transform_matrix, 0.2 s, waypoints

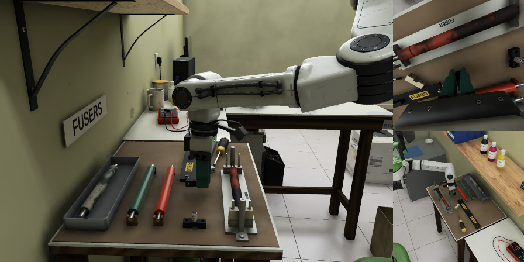R 732 151 38, 0 0 -100, 12 99 0, 13. Base. Camera 698 876 398, 7 -95 -31, -100 -7 0
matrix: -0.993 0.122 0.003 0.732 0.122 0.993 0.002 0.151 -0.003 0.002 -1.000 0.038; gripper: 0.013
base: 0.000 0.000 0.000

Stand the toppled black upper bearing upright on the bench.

matrix: -1.000 -0.006 0.002 0.727 -0.006 1.000 0.003 0.153 -0.002 0.003 -1.000 0.029; gripper: 0.000
